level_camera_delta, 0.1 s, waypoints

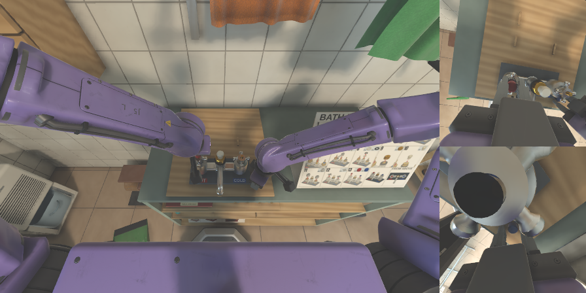R 142 593 221, 0 100 0, 57 0 82, 32. L -73 463 279, 0 93 37, 100 0 0, 21. Base. Head 0 57. Camera 629, 0 84 54, 100 0 0

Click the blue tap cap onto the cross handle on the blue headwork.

R500507500500500500500 L500508499499500500488 B500500499
